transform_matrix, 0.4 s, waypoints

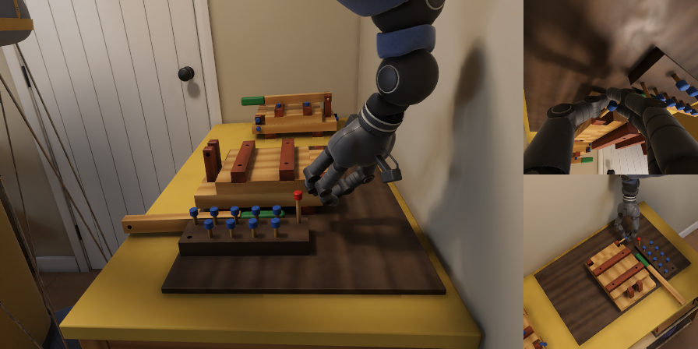R 812 -414 88, -22 48 -85, -96 -24 11, 3, tips 0 -14 176, 15 2 174, -15 21 178. Base. Camera 605 -980 394, 12 91 -40, 98 -17 -8
matrix: 0.149 -0.964 -0.218 0.812 -0.845 -0.239 0.478 -0.414 -0.513 0.114 -0.851 0.088; gripper: 0.003; thumb: 0.000 -0.014 0.176; index: 0.015 0.002 0.174; middle: -0.015 0.021 0.178
base: 0.000 0.000 0.000

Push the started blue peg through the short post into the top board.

matrix: 0.081 -0.980 -0.181 0.818 -0.868 -0.159 0.471 -0.424 -0.491 0.119 -0.863 0.113; gripper: 0.063; thumb: 0.000 -0.046 0.177; index: 0.015 0.040 0.178; middle: -0.015 0.050 0.178
